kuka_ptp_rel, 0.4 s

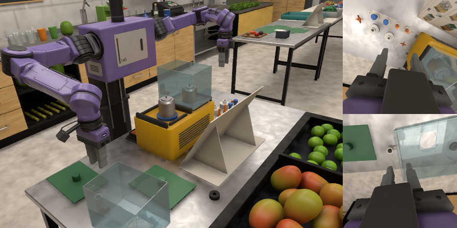R joints 125 77 44 90 -55 -93 -58, 479 -502 213, 0 0 -100, 100 9 0, 30. L joints 122 73 66 116 -42 -112 90, 443 318 314, 0 0 -100, 20 -98 0, 54. Torso joints 785. Base. Camera 1118 -883 718, -58 68 -45, 77 64 -4

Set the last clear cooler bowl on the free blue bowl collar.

L: PTP_REL {A1 -6.30, A2 2.05, A3 -3.74, A4 -10.47, A5 -9.43, A6 10.01, A7 -12.87}
